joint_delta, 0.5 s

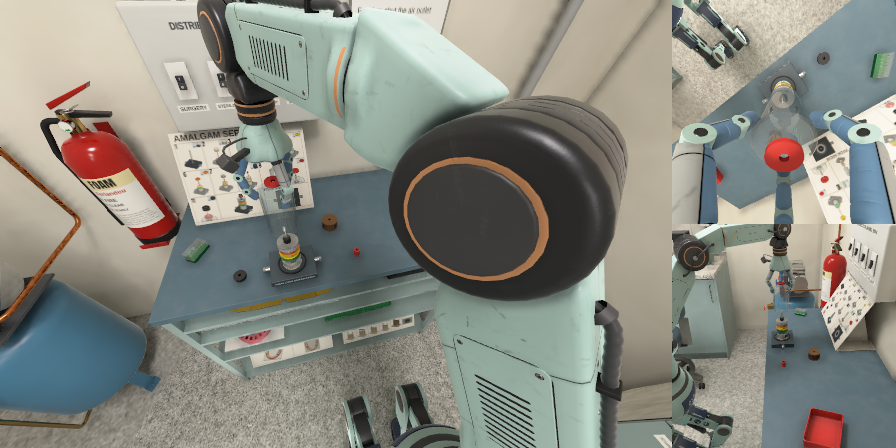R joints -30 17 62 -5 92 3, 452 244 283, 0 1 -100, 90 44 1, 66, tips 0 -41 146, 35 20 146, -36 20 146. Torso joints 161. Base. Head -11 46. Camera 60 194 573, 68 -14 -72, -20 -98 0

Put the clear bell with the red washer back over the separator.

R508495622501382503485t500514497i484489495m516490495 E499500
